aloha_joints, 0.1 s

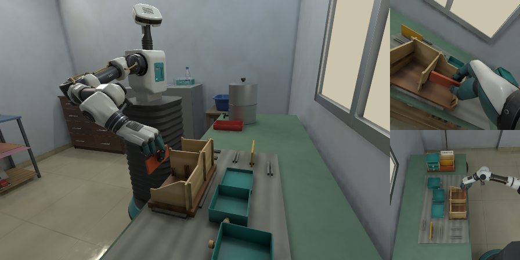R joints 8 73 84 101 -49 -25, 488 -541 150, 17 22 -96, 96 18 22, 1, tips 15 40 123, 23 55 126, 7 56 125, -10 38 59, -20 38 54. Torso joints 308. Base. Camera 862 -936 411, -48 82 -32, 87 49 -5
[0.136, 1.270, 1.458, 1.759, -0.854, -0.428, 0.01, 0.015, 0.040, 0.123, 0.023, 0.055, 0.126, 0.007, 0.056, 0.125, -0.010, 0.038, 0.059, -0.020, 0.038, 0.054, 0.308, 0.000, 0.000, 0.000]

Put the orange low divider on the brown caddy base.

[0.051, 1.256, 1.456, 1.846, -0.733, -0.534, 0.00, 0.017, 0.054, 0.117, 0.022, 0.046, 0.123, 0.006, 0.049, 0.120, -0.010, 0.038, 0.059, -0.020, 0.039, 0.054, 0.308, 0.000, 0.000, 0.000]
